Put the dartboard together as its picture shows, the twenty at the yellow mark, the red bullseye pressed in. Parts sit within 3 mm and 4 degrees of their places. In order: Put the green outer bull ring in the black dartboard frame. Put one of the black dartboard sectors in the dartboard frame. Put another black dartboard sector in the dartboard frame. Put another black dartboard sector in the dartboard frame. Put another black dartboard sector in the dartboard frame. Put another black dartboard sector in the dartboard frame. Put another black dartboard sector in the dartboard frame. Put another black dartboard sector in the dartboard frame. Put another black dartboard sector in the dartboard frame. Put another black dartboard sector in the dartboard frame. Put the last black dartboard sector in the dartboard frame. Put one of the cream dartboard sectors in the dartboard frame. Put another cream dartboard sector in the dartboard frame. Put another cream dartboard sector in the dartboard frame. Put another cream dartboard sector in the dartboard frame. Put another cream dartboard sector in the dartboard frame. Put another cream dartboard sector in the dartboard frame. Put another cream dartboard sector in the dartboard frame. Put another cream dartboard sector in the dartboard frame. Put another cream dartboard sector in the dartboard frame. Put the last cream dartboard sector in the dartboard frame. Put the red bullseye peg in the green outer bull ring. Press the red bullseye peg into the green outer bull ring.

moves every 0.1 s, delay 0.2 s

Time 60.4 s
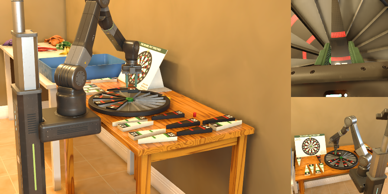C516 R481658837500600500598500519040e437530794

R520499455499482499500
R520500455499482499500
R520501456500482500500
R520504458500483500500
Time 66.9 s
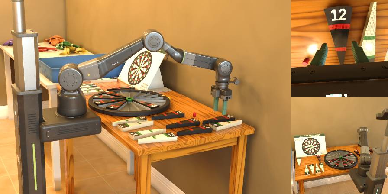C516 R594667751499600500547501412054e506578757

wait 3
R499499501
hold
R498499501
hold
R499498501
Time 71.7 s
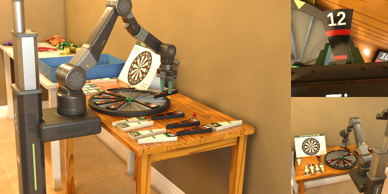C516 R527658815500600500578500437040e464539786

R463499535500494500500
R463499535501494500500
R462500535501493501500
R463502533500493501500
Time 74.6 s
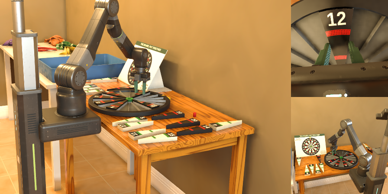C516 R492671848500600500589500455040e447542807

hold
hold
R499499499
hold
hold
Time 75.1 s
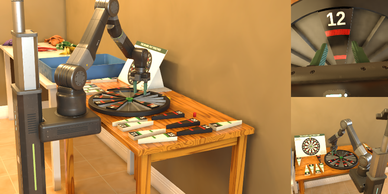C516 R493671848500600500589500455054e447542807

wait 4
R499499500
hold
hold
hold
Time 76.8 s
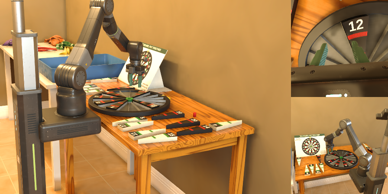C516 R484662863500600500579500438054e440541810

R474500541501517500500
R475503538501516500500
R478507533501514500500
R485512523501510500500
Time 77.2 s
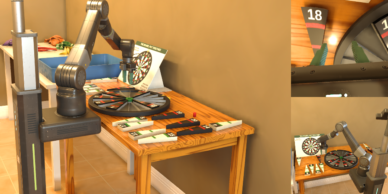C516 R472662882501600499560499420054e433547819

R492514512501505501500
R496508504501502501500
R499502500
hold
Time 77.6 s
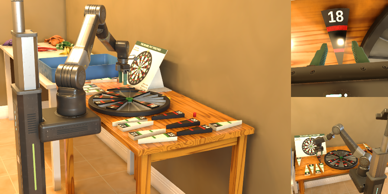C516 R465668893500600500546500411054e430554826

hold
R500504499
R500509498
R499511498
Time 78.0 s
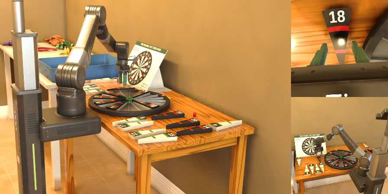C516 R465668893500600500546500411054e430554827

R499510499
R500508499
R500505499
hold
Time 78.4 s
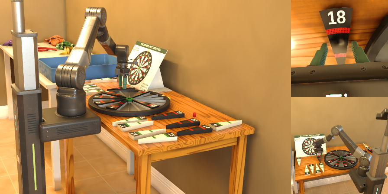C516 R464674893500600500546500411054e430556828

hold
R500499499500500500477
hold
hold
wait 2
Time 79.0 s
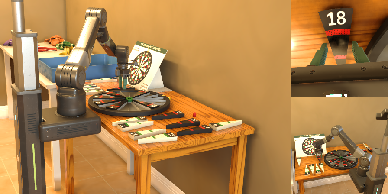C516 R465675893500600500546500411054e431557829

hold
R499497499500500499490
R499489499500500499490
R500479498
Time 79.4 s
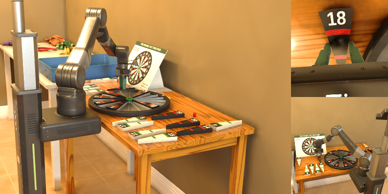C516 R465675893500600500546500411040e431557829

R504470492500502500500
R509466483500504501500
R516472470500507500500
R522482459500509500500
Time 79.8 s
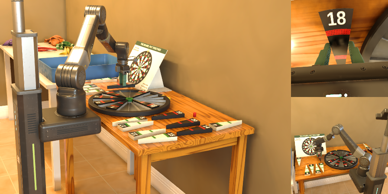C516 R465667892501600500545500411040e430553825

R526490453500510500500
R527496451500511500500
R527499451500511500500
R527499451499511500500
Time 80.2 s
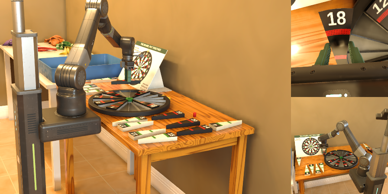C516 R475658875500600501533500406040e434543814

R527498451499511500500
R527498451500511499500
R527499451500511499500
R526499451500511500500
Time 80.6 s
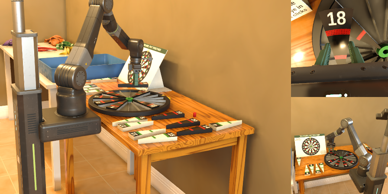C516 R487658854499600500516500401040e441537804

R527499451500511500500
R527500451499511500500
R525504454499510500500
R522509460500509499500
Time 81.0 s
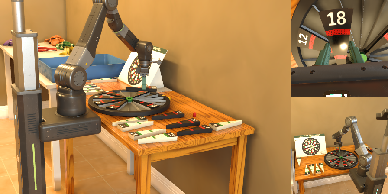C516 R499658832500600501499501400040e447533793

R515515472500506499500
R507518485499503500500
R502512494499501500500
R500503499
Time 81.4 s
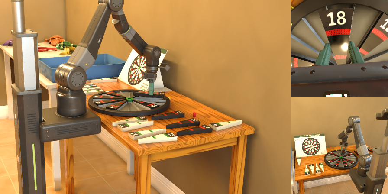C516 R509662815500600501486501401040e455534788

hold
hold
hold
hold
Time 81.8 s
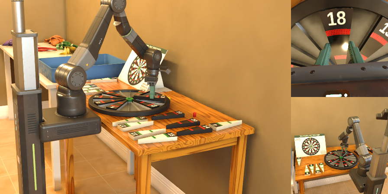C516 R510666814500600500485500401040e457535789

R500503499
R500506499
R499507500
R499507500
R499505499
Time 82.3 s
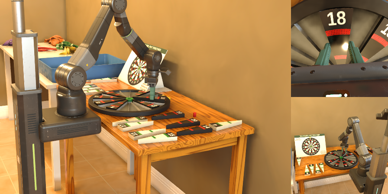C516 R510668814500600500485500401040e458536789

R500503499
R500502499
R499501499500500500514
R499500499
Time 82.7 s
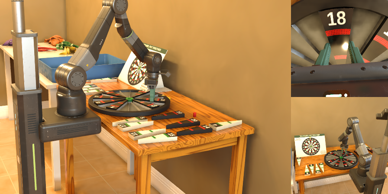C516 R510670814500600500485500401040e459538790

hold
hold
hold
hold
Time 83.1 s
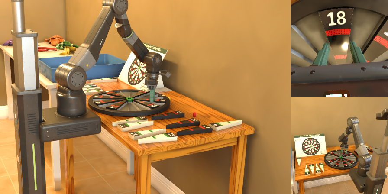C516 R510671814500600500485500401054e459538791

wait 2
R500491499
R501483496500499500500
R506481485500496500500
R512484473500494500500
R516490462500492500500
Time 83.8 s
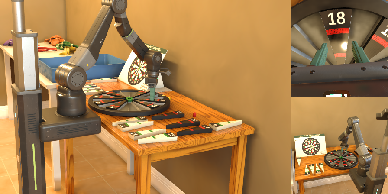C516 R510667814500600500486500401054e458536789

R519495456500490500500
R521498454500489500500
R521499453500489499500
R521499453500489499500
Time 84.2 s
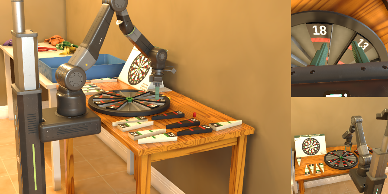C516 R517662798500600500498500400054e460533780

R521499454500489500500
R521500454499490500500
R520500454499490500500
R520499453500489500500
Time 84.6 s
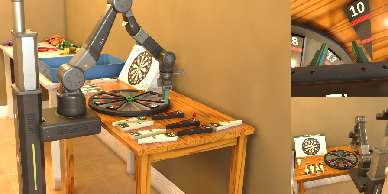C516 R527662778500600501515501401054e466534769

R521499454500489499500
R520500454499489499500
R520500455499489500500
R520503457499490500500
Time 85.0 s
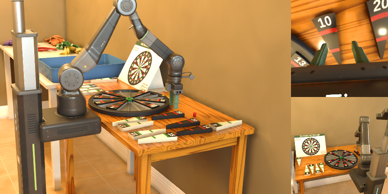C516 R537662757500600501531501405054e473536759

R518507461500491499500
R512511472500494499500
R506514484499497500500
R502510494
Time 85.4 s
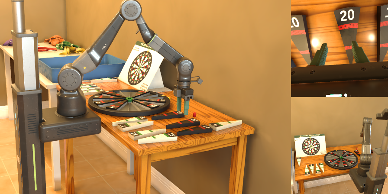C516 R546664738500600501546501411054e480541750

R500502499500499499500
hold
hold
hold
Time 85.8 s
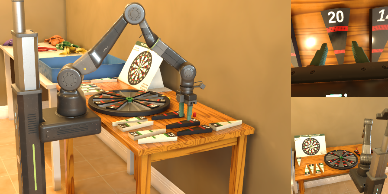C516 R548668733500600500549500413054e484544747

hold
R498499502
R498499503
hold
hold
